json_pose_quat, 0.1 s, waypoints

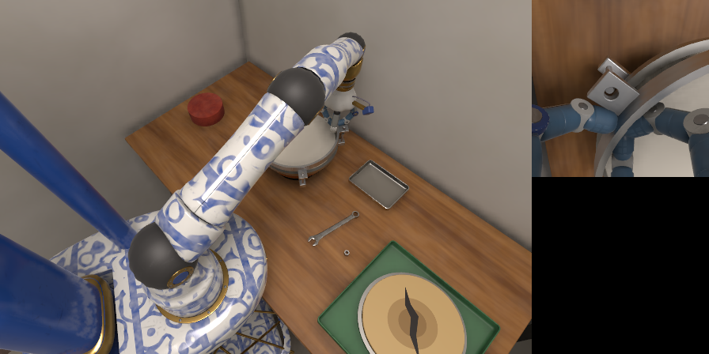R 554 325 898, -6 -5 -100, -100 8 5, 1, tips 0 -12 132, 5 6 132, -5 5 132. Base. Camera 191 -252 1642, 13 54 -83, 94 -33 -7
{"arm": {"position": [0.554, 0.325, 0.898], "rotation": [0.037, 0.677, -0.735, -0.002], "gripper": 0.001, "thumb": [0.000, -0.012, 0.132], "index": [0.005, 0.006, 0.132], "middle": [-0.005, 0.005, 0.132]}, "base": [0.000, 0.000, 0.000]}

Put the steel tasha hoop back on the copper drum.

{"arm": {"position": [0.553, 0.323, 0.890], "rotation": [0.051, 0.678, -0.733, -0.020], "gripper": 0.006, "thumb": [0.000, 0.003, 0.121], "index": [-0.013, -0.008, 0.112], "middle": [0.014, -0.008, 0.112]}}
